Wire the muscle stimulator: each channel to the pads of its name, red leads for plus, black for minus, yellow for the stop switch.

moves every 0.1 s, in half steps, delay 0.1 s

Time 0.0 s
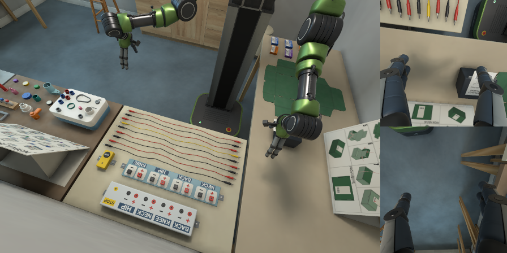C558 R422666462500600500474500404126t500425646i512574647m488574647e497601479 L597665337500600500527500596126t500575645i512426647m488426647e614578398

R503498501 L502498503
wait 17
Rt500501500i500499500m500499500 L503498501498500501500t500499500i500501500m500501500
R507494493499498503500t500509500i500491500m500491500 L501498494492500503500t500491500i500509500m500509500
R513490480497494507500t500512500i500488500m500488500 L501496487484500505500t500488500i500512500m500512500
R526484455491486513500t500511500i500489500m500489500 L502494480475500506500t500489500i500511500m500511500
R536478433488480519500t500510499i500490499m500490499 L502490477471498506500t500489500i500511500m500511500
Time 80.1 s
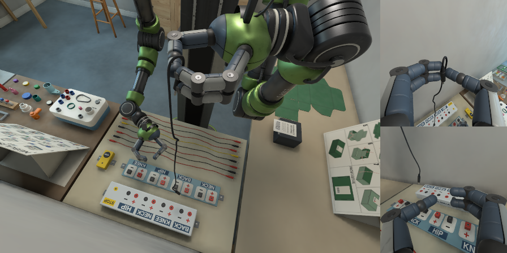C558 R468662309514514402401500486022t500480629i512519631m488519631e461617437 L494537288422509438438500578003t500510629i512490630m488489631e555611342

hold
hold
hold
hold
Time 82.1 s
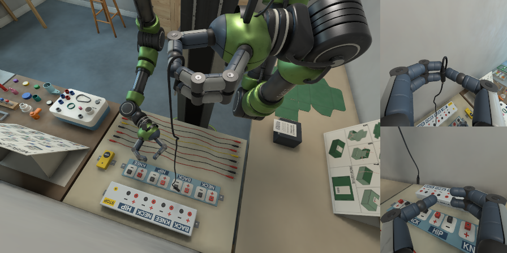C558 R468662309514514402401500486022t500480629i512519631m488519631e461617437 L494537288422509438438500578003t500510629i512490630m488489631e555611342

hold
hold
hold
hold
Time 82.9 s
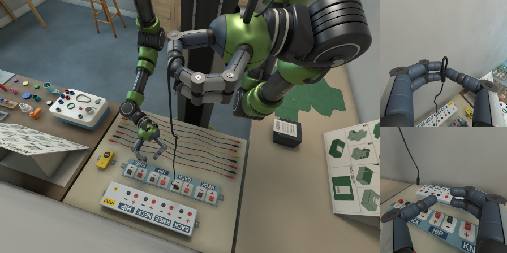C558 R468662309514514402401500486022t500480629i512519631m488519631e461617437 L494537288422509438438500578003t500510629i512490630m488489631e555611342

hold
hold
hold
hold
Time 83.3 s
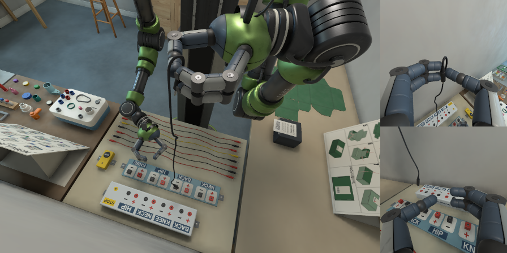C558 R468662309514514402401500486022t500480629i512519631m488519631e461617437 L494537288422509438438500578003t500510629i512490630m488489631e555611342

hold
hold
hold
hold
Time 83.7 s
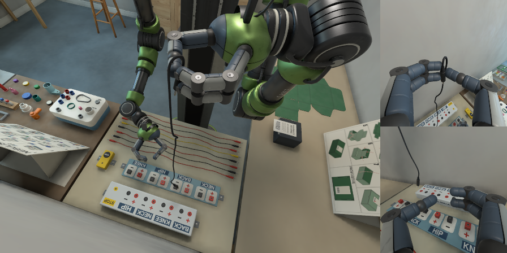C558 R468662309514514402401500486022t500480629i512519631m488519631e461617437 L494537288422509438438500578003t500510629i512490630m488489631e555611342

hold
hold
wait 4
L500500500
L500502496
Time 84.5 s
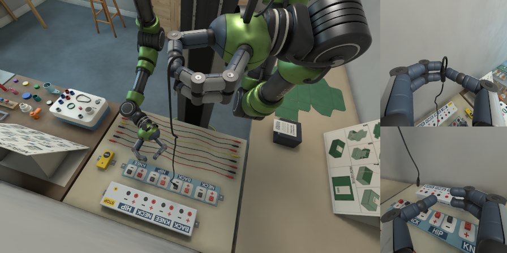C558 R468662309514514402401500486022t500480629i512519631m488519631e461617437 L494537288422509438438500578003t500510629i512490630m488489631e555611342

L498506489
L495510484
L493512478
L492514472
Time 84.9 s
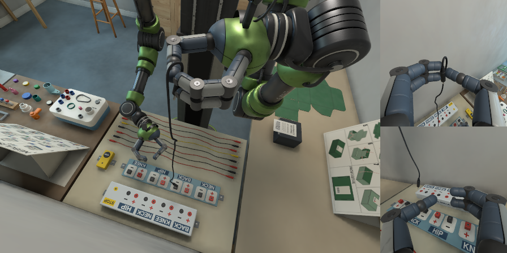C558 R468662309514514402401500486022t500480629i512519631m488519631e461617437 L494538287422509438438500578003t500510629i512490630m488489631e555611342

L491516468
L492518465
L492518465
L492518465
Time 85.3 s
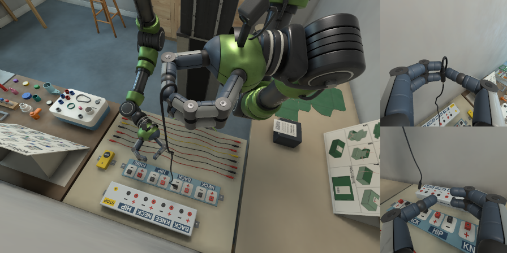C558 R468662309514514402401500486022t500480629i512519631m488519631e461617437 L493540282422509438438500579003t500510629i512490630m488489631e554611342

L490518466
L489518464
L492518465
L493520467
